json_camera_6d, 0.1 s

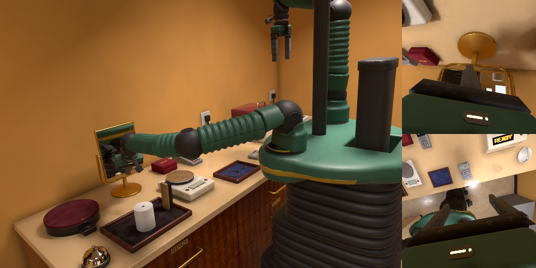R 380 -361 1426, 9 96 28, 68 -26 69, 110. L -326 166 1342, -24 52 82, -90 20 -39, 0. Base. Camera 1492, -9 -96 -28
{"right": {"position": [0.380, -0.361, 1.426], "rotation": [-0.731, -0.130, 0.670, 0.677, -0.264, 0.688], "gripper": 0.110}, "left": {"position": [-0.326, 0.166, 1.342], "rotation": [0.369, 0.828, -0.421, -0.899, 0.203, -0.388], "gripper": 0.000}, "base": [0.000, 0.000, 0.000]}

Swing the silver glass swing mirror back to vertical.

{"right": {"position": [0.380, -0.361, 1.426], "rotation": [-0.731, -0.129, 0.670, 0.677, -0.263, 0.688], "gripper": 0.110}, "left": {"position": [-0.333, 0.167, 1.349], "rotation": [0.367, 0.830, -0.419, -0.897, 0.198, -0.394], "gripper": 0.000}, "base": [0.000, 0.000, 0.000]}
